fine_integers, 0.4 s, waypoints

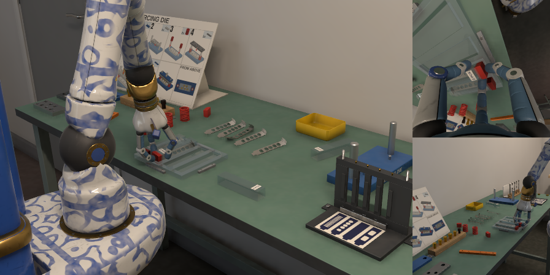R 358 179 31, 17 8 -98, -55 83 -3, 29, tips 0 -30 147, 15 8 146, -17 12 145. Base. Camera -448 -943 663, 61 69 -40, 74 -67 -4
35751,17924,3149,-8513,28251,391,2879,0,-2961,14744,1473,793,14642,-1704,1201,14535,0,0,0

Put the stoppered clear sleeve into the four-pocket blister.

35757,17902,3140,-8523,28243,399,3623,0,-3114,14648,1322,902,14681,-2494,1412,14566,-3,3,-1
